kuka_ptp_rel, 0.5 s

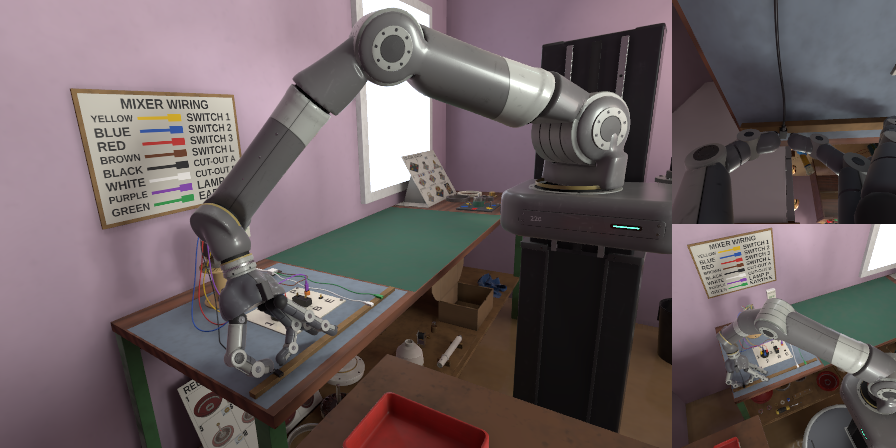R joints 35 62 -14 76 11 75 97, 523 -350 24, -2 38 -93, -100 2 3, 8, tips 0 -17 158, 30 125 157, 0 15 160, -30 122 159. Torso joints 790. Base. Camera 865 135 424, -71 -66 -25, -67 74 -7

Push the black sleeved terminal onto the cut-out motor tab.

PTP_REL {A1 0.08, A2 0.86, A3 0.07, A4 -0.51, A5 0.31, A6 -0.37, A7 0.01}
GRIP(3.5)
SET_thumb({thumb_x 0.0, thumb_y 3.8, thumb_z 0.0})
SET_middle({middle_x 0.0, middle_y -4.1, middle_z 0.1})
